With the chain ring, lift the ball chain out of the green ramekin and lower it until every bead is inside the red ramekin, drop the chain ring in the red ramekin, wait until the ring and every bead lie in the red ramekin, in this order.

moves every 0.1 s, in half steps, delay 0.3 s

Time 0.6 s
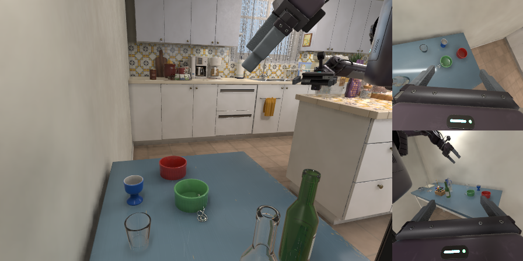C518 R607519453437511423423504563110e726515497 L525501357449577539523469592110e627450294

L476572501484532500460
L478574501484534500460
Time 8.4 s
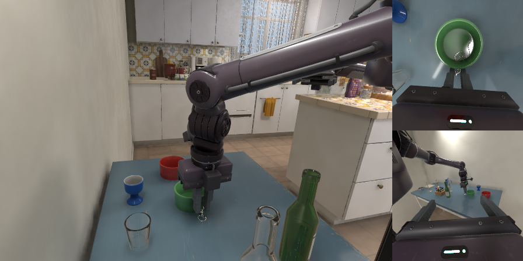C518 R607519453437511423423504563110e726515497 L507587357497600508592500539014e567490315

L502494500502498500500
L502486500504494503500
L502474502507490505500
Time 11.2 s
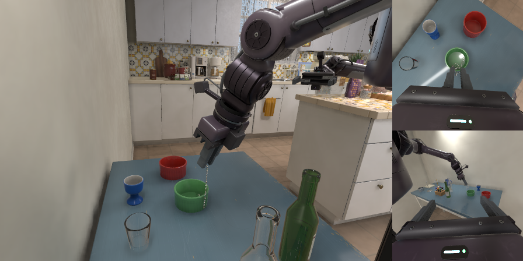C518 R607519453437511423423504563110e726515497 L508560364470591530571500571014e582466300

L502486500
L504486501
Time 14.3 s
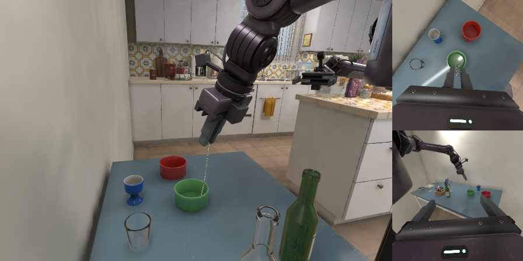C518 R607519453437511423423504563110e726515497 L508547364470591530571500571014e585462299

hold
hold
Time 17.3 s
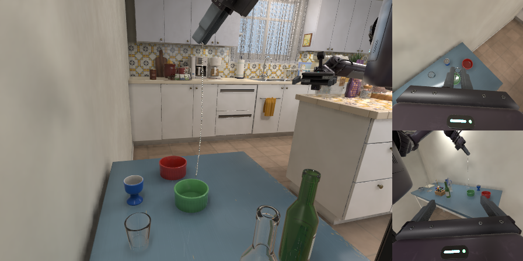C518 R607519453437511423423504563110e726515497 L502494370445578531550500587014e589459298

hold
hold
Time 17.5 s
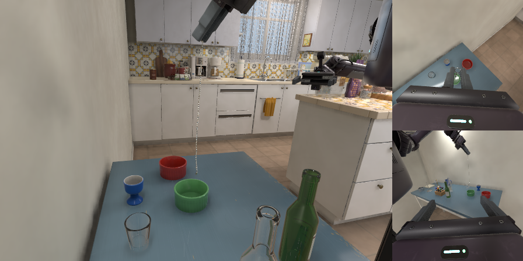C518 R607519453437511423423504563110e726515497 L502493370445578532550500587014e589459298

hold
L504500501
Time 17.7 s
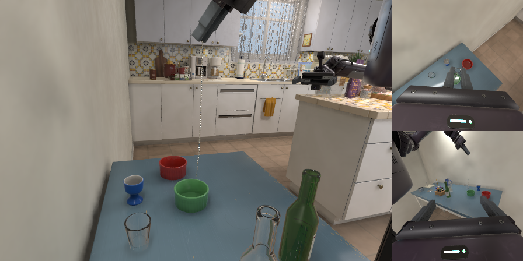C518 R607519453437511423423504563110e726515497 L502493370445578532550500587014e589459298

hold
hold
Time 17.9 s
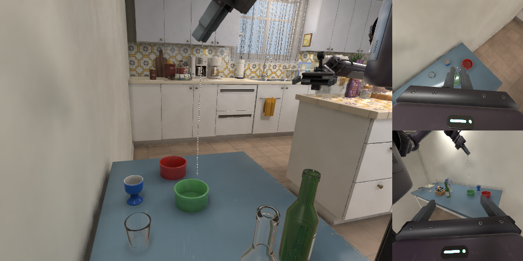C518 R607519453437511423423504563110e726515497 L502493370445578531550500587014e589459298

hold
hold
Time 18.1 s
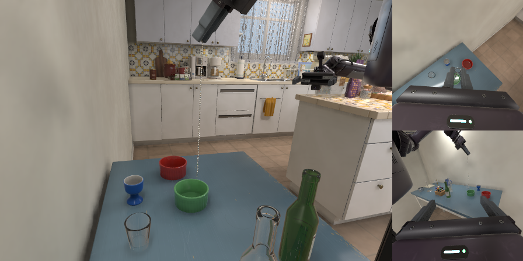C518 R607519453437511423423504563110e726515497 L502493370445578531550500587014e589459298

hold
hold
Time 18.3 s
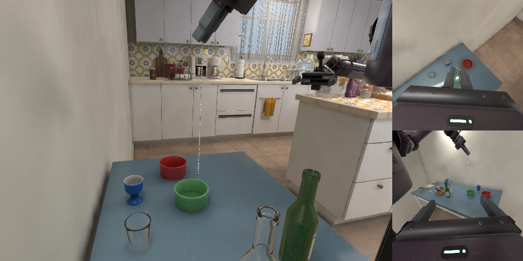C518 R607519453437511423423504563110e726515497 L502493370445578531550500587014e589459298

hold
hold
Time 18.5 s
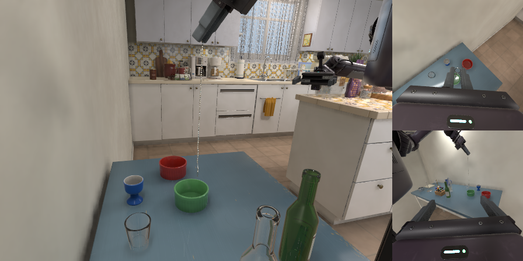C518 R607519453437511423423504563110e726515497 L502493370445578531550500587014e589459298

hold
hold
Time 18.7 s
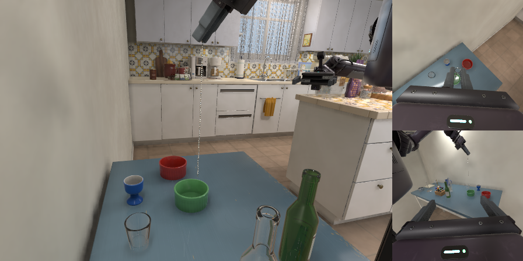C518 R607519453437511423423504563110e726515497 L502493370445578531550500587014e589459298

hold
L501498504
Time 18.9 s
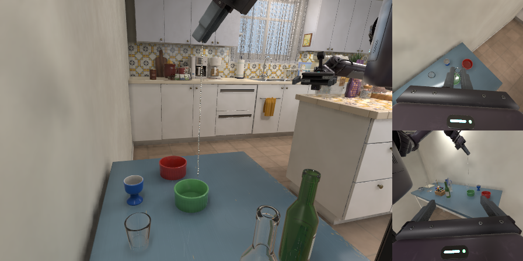C518 R607519453437511423423504563110e726515497 L502493370445578531550500587014e589459298

L499498510
L494498517
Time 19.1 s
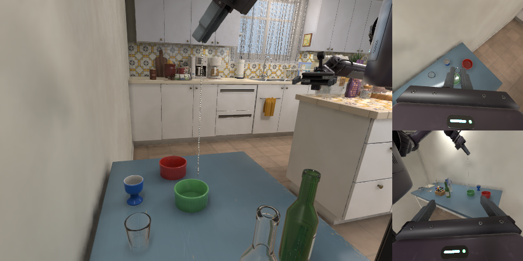C518 R607519453437511423423504563110e726515497 L502493370445578531550500587014e589459298

L491498523
L491498523
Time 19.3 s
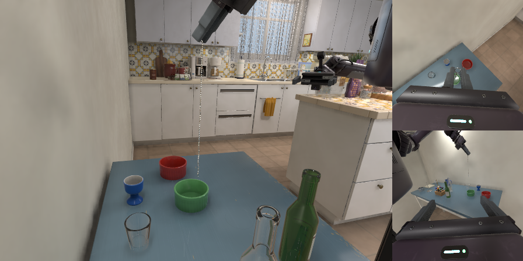C518 R607519453437511423423504563110e726515497 L502493371445578531550500587014e588460298

L491498521
L493500519
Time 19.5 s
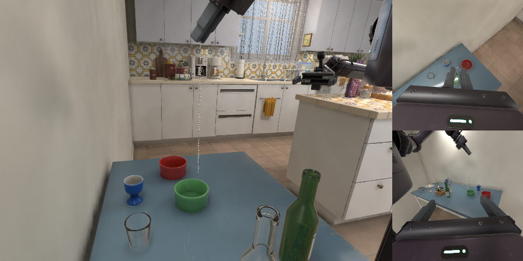C518 R607519453437511423423504563110e726515497 L501493372445578531550500587014e585462299

Re498500502 L496500518e476516515
L493498523e478504515
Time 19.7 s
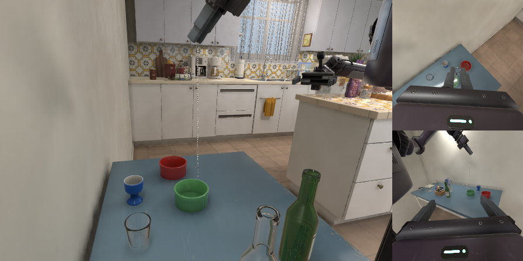C518 R607519453437511423423504563110e726515497 L499493376445578532550500587014e580466301

Re498496502 L482494542e462500529
Re498502502 L474500559500500502500e448500543
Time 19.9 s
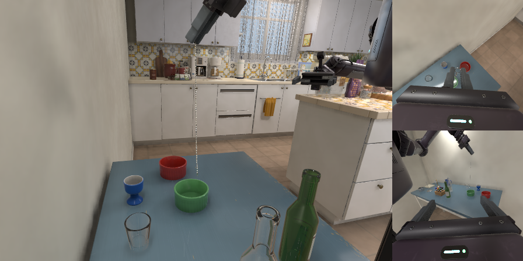C518 R607519453437511423423504563110e726515497 L498493377446578532550500587014e576470304

Re498506502 L464494574e440498556
Re500504502 L463496576e443494559
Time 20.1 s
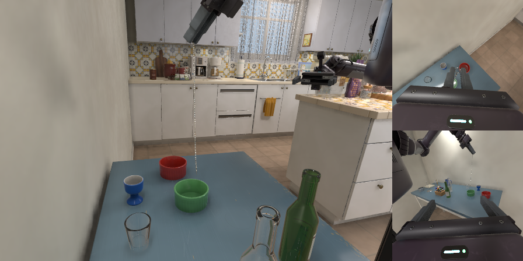C518 R607519453437511423423504563110e726514497 L497493381445578532550500587014e574471305

L468498568e459490551
L476498559e468486544
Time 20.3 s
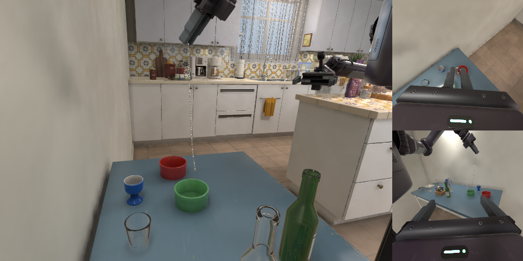C518 R607519453437511423423504563110e726514497 L494493385445577532550500587014e569471310

L479500548502500502500e475482537
L482504540e479486531
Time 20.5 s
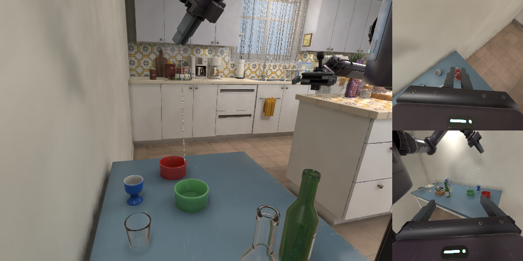C518 R607519454437511423423504564110e726515497 L488493396445577532550500587014e562470316

L485514532e485490524
L490526525e492498513
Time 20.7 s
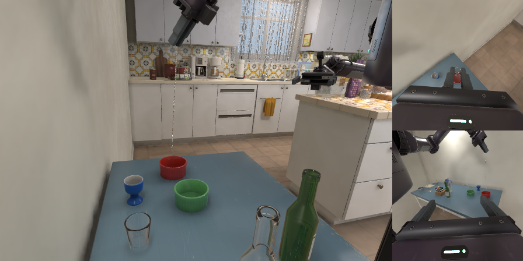C518 R607519454437511423423504563110e726514497 L485493402445577532550500587014e558468322

L496538514
L499548506
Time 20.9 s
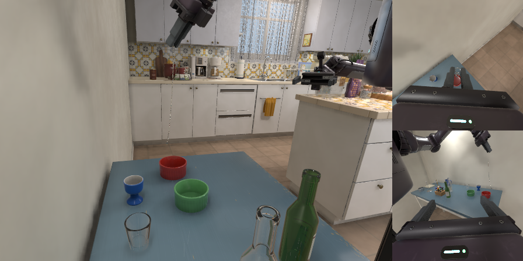C518 R607519453437511423423504563110e727515497 L483494407445577532550500587014e556467325

L502554500
L502560498
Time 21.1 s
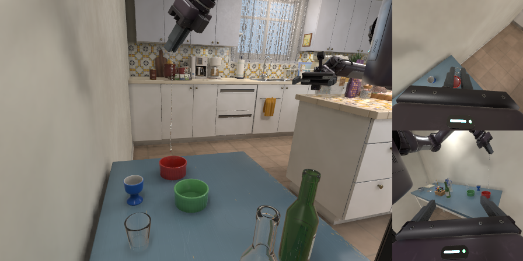C518 R607519454437511423423504563110e727514497 L482498409444577532550500587014e555466326

L502562498
L504562501
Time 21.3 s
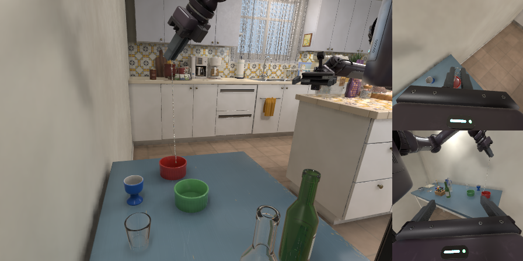C518 R607519453437511423423504563110e727514497 L482502410444577532550500587014e555468326

L504562501
L502564498
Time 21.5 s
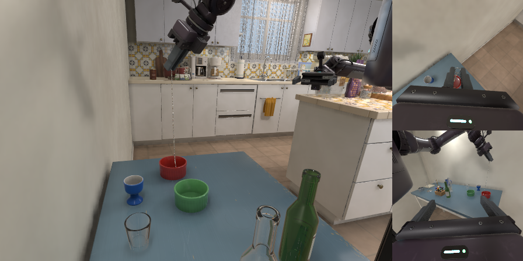C518 R607519453437511423423504563110e727514497 L481511409444577532550500587014e556470324

L502562498
L502562500
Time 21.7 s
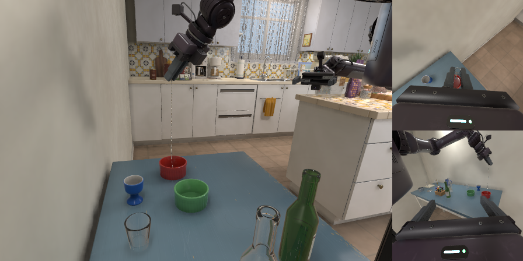C518 R607519453437511423423504563110e726514497 L482518410444577532550500587014e557472323

L504562501
L504562501
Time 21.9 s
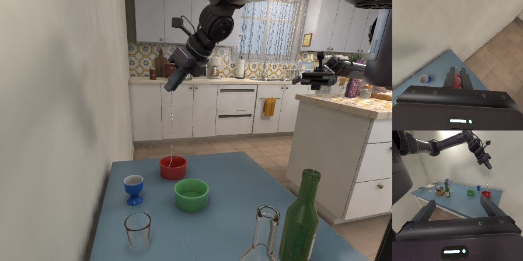C518 R607519453437511423423504563110e726514497 L482526409444577532550500587014e557474323

L502562500
L502562500
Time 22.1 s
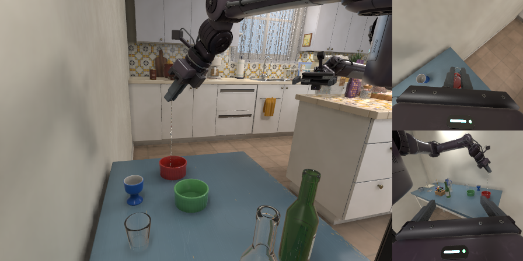C518 R607519453437511423423504563110e726514497 L482533409444577532550500587014e558476322

L502562500
L504562499
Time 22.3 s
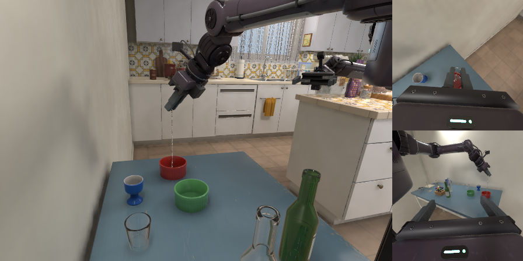C518 R607519453437511423423504563110e726514497 L482540409444577532550500587014e558478322

L502562498
L502562500
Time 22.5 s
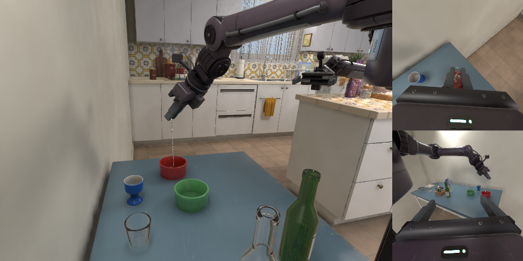C518 R607519453437511423423504563110e726514497 L482547410444577532550500587014e558480323

L502564500
L500562500
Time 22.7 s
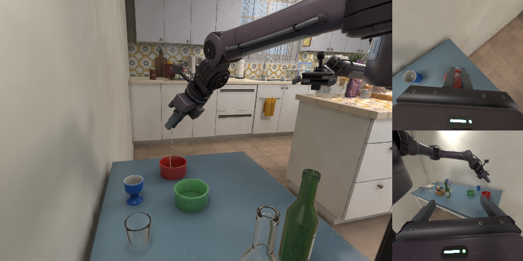C518 R607519453437511423423504563110e726514497 L482555409444577532550500587014e558482323

L500560502
L498556502
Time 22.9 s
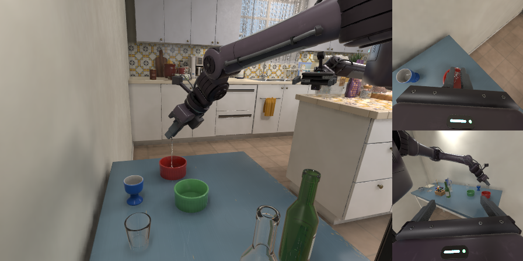C518 R607519453437511423423504563110e726514497 L482562410444577532550500587014e558485324

L500550502
L500544502
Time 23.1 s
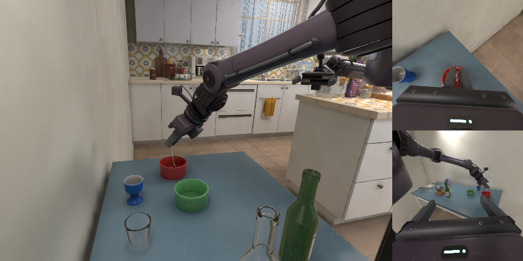C518 R607519453437511423423504563110e727514497 L481567410444577532550500587014e557487326

L500538500
L500528500
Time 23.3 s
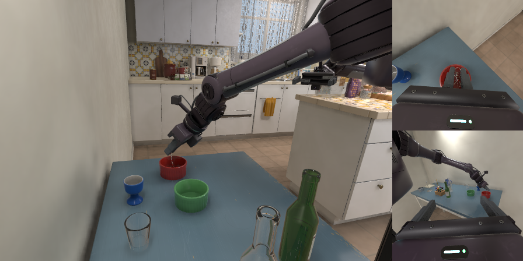C518 R607519453437511423423504563110e727514497 L481576410444577532550500587014e557490328

L502520500
L502514498
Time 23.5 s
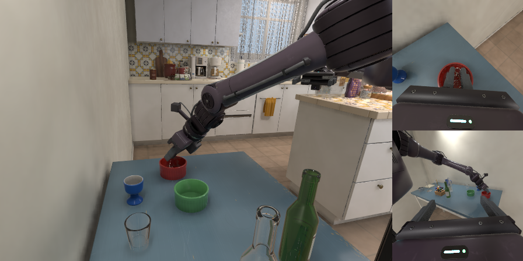C518 R607519453437511423423504563110e727514497 L480581410444577532550500587014e556492330

L504508501
hold
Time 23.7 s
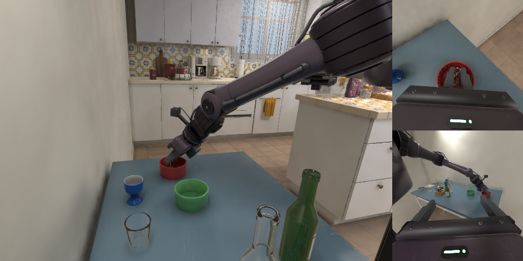C518 R607519453437511423423504563110e727514497 L480584410444577532550500587014e556494331

L502500498
hold
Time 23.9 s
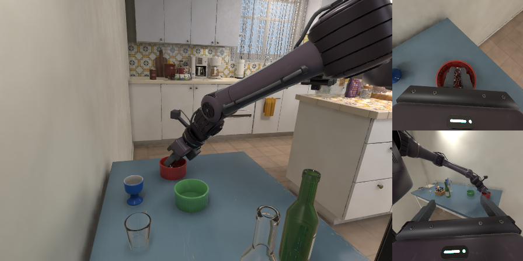C518 R607519453437511423423504563110e727514497 L480585410444577532550500587014e556494332

hold
L502498500500500500510
hold
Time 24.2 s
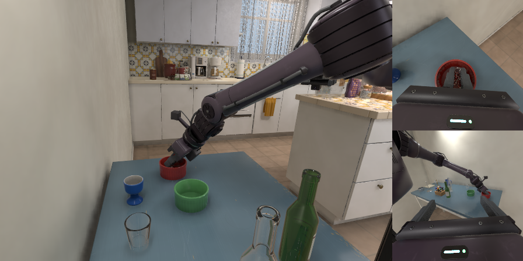C518 R607519453437511423423504563110e727514497 L480586410444577532550500587014e556495332

hold
hold
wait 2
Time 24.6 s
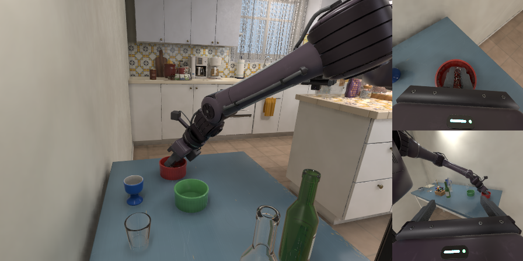C518 R607519453437511423423504563110e727514497 L480586410444577532550500587014e556495332

hold
L504488499
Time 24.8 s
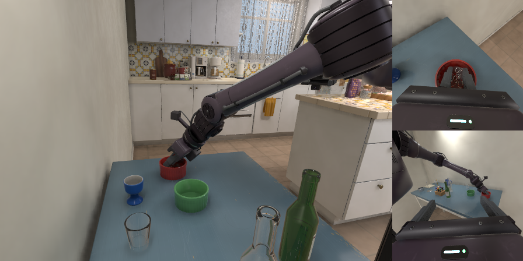C518 R607519453437511423423504563110e727514497 L480586410444577532550500587024e556495332

L506474497
L511450493
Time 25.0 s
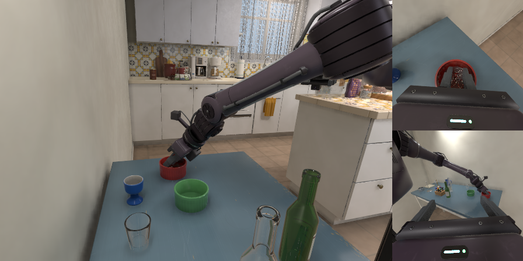C518 R607519453437511423423504563110e727514497 L480586410444577532550500587024e556495332

L516424490e506462469
L524406487e511456461
